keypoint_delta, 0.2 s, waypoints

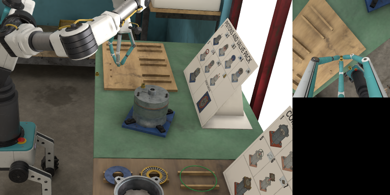R -34 833 1588, 0 100 0, -92 0 -39, 10, tips 0 -11 199, 11 6 199, -9 5 200. Base. Camera 908, 5 53 85, 100 -9 0

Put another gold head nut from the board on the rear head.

R509437466484500505514500497t500504499i495498498m505497498 B500500500
